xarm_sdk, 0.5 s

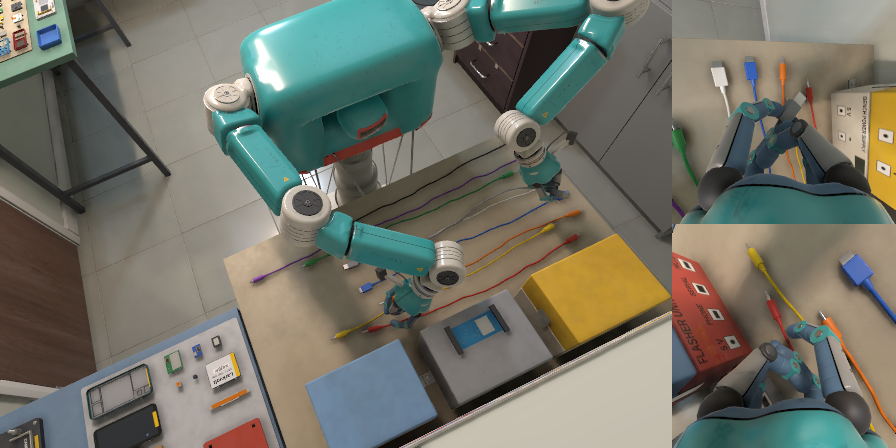R 536 -112 39, 4 -58 -82, -7 81 -58, 0, tips 0 24 80, 13 0 123, 0 -5 96, -14 0 123. L 430 348 90, 41 40 -82, 57 58 58, 0, tips 0 -24 80, 11 0 122, 0 5 96, -12 0 122. Base. Camera 774 -205 1021, -46 6 -89, 36 92 -13
right.set_servo_cartesian([536.4, -111.5, 39.2, -144.7, -0.5, -175.4])
right.set_gripper_position(0)
right.move_thumb(0.0, 23.9, 79.5)
right.move_index(13.3, 0.0, 123.2)
right.move_middle(0.0, -5.4, 95.8)
right.move_ring(-13.5, 0.0, 123.1)
left.set_servo_cartesian([429.9, 348.4, 89.8, 144.7, 0.5, 134.9])
left.set_gripper_position(0)
left.move_thumb(0.0, -23.8, 79.7)
left.move_index(10.8, 0.0, 121.9)
left.move_middle(0.0, 5.2, 96.4)
left.move_ring(-12.4, 0.0, 121.9)
base.move(0.0, 0.0, 0.0)

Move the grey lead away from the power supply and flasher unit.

right.set_servo_cartesian([536.5, -111.6, 39.1, -144.8, -0.5, -175.4])
right.move_thumb(0.0, 23.8, 84.7)
right.move_index(13.6, 0.0, 123.3)
right.move_middle(0.0, -12.0, 85.2)
right.move_ring(-13.3, 0.0, 123.1)
left.set_servo_cartesian([400.8, 368.6, 89.6, 144.6, 0.4, 155.4])
left.move_thumb(0.0, -23.8, 84.6)
left.move_index(-4.0, 0.0, 113.1)
left.move_middle(0.0, 12.1, 85.2)
left.move_ring(2.5, 0.0, 113.2)
